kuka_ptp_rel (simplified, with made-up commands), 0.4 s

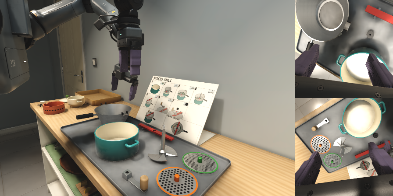R joints 159 7 -138 119 -28 45 -162, 387 -61 338, 0 0 -100, 0 100 0, 94. L joints 125 9 -124 108 -75 28 28, 425 127 223, -4 33 -94, 51 -80 -30, 94. Torso joints 566. Base. Camera 203 -573 381, 43 87 -24, 90 -44 2

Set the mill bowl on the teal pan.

R: PTP_REL {A1 0.07, A2 0.02, A3 0.00, A4 -0.04, A5 -0.02, A6 0.11, A7 -0.03}
L: PTP_REL {A1 1.22, A2 -0.45, A3 3.40, A4 13.99, A5 1.21, A6 -5.90, A7 -21.43}
